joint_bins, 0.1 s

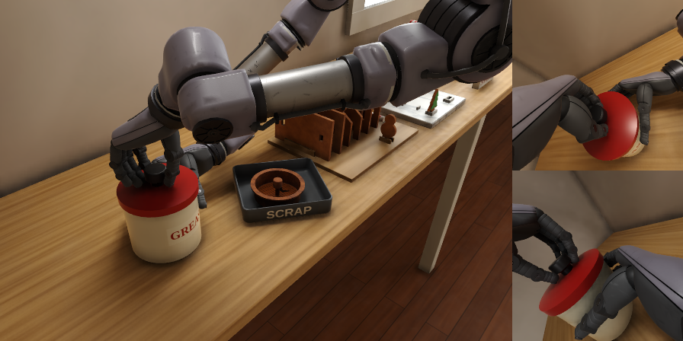R joints -6 -7 56 115 -39 -59, 366 32 887, 24 93 -28, 97 -25 0, 96, tips 15 -18 121, 26 109 123, 5 108 124, -16 107 121, -40 103 102. L joints -14 -7 98 -160 56 132, 367 52 958, 0 0 -100, -80 60 0, 28, tips 14 -26 124, 22 -69 126, 5 -68 126, -12 -63 122, -32 -64 109. Torso joints 786. Base. Camera 316 600 1321, -16 -81 -56, -98 20 -1

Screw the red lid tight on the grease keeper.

127 128 129 128 128 128 255 128 126 128 129 134 126 128 130 128 128 126 128 128 126 129 138 134 117 147 147 94 28 128 126 127 128 130 127 128 129 128 128 128 128 128 128 128 128 128 128 128
